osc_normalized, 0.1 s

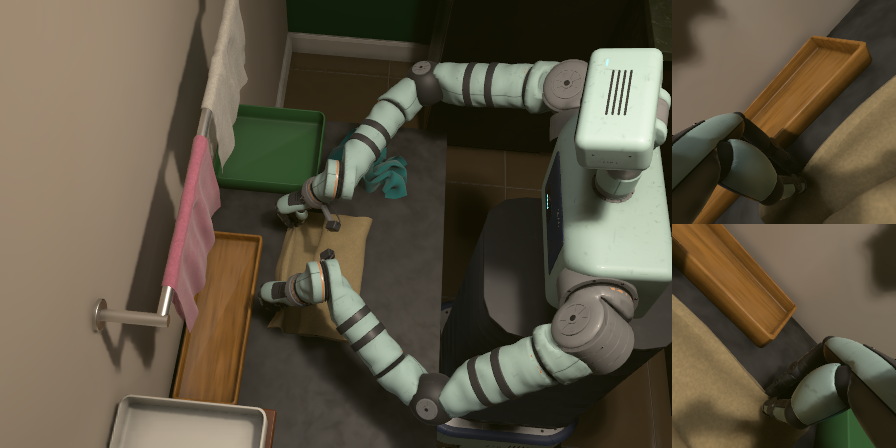R 584 -72 35, 1 2 -100, 100 -2 1, 0, tips 12 28 104, 18 40 105, 3 41 104. L 590 115 32, 1 -2 -100, -100 1 -1, 0, tips 12 -26 105, 17 -39 104, 3 -37 105. Base. Camera 439 671 1471, 3 -46 -89, -100 -9 2

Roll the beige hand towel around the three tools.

[-0.026, -0.002, 0.031, 0.000, 0.000, 0.000, 1.00, 0.000, 0.000, 0.000, 0.000, 0.000, 0.000, 0.000, 0.000, 0.000, -0.024, 0.001, 0.032, 0.000, 0.000, 0.000, 1.00, 0.000, 0.000, 0.000, 0.000, 0.000, 0.000, 0.000, 0.000, 0.000, 0.000, 0.000, 0.000]
